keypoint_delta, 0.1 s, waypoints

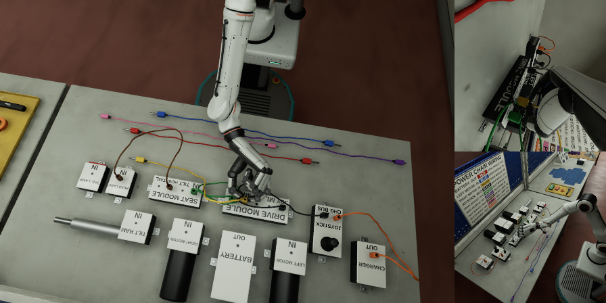R 64 856 181, -25 38 -89, 96 -4 -29, 1, tips 23 50 154, 26 81 157, 9 64 89, -14 60 80, -31 59 73. Base. Camera 1790, 1 93 37, 100 -1 0

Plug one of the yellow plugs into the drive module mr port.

R499511500506502499498502501t504516492i503484491m500501499r499502499l501499500 B500500500
